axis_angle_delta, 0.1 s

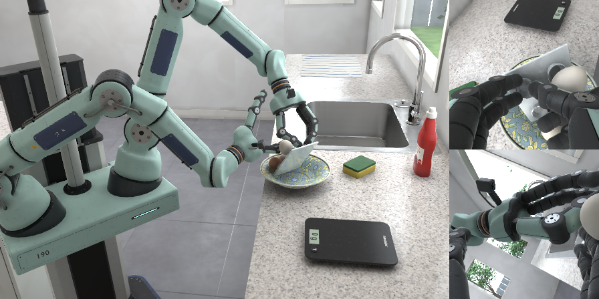R 297 555 187, -19 95 24, 29 28 -91, 152, tips 0 -92 177, 15 90 177, -15 90 178. L 383 601 132, 67 -10 -74, -29 -95 -13, 7, tips 0 17 175, 15 -11 174, -15 -13 176. Camera 1280 -304 749, -74 50 -45, 58 81 -4

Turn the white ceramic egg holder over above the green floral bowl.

right position: 2.1 0.0 0.1; rotation: -0.01 1.00 0.00 3.8; thumb: 0.0 0.0 0.0; index: 0.0 0.0 0.1; middle: 0.0 0.0 0.0
left position: 1.6 0.0 -0.4; rotation: 0.09 0.99 0.07 4.1; gripper: 0.0; thumb: 0.0 -2.2 -1.1; index: 0.0 1.1 -0.5; middle: 0.0 1.7 -0.8
